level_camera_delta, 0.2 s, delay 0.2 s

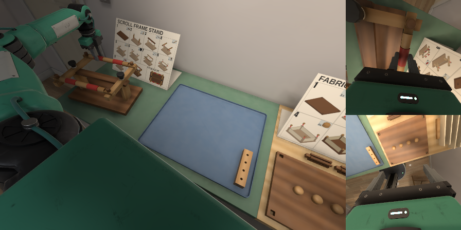R 500 262 63, 0 100 0, 80 0 -60, 110. L -399 481 758, -1 100 3, 33 -3 94, 25. Base. Head 37 53. Camera 649, 0 80 60, 100 0 0

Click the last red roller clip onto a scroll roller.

R499499501 L500499498498500500476 B500500500 E499500
